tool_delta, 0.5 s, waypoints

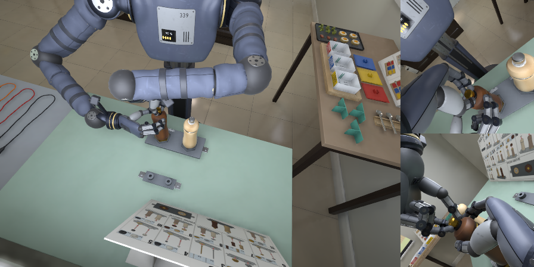R -104 561 439, 86 0 51, 51 -1 -86, 47, tips 15 13 124, 24 75 126, 7 75 125, -10 43 56, -22 41 51. L -102 526 442, -1 100 1, -34 0 -94, 11, tips 16 -34 124, 24 -60 125, 5 -59 125, -10 -43 56, -22 -42 51. Base. Camera 711, 7 83 55, 100 -9 0

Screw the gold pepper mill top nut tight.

R500500499500500500485t503533492i498483497m499483494r500500500l501499501 L500500500500502588489t500483494i498511496m501505497r500500500l500500500 B500500500
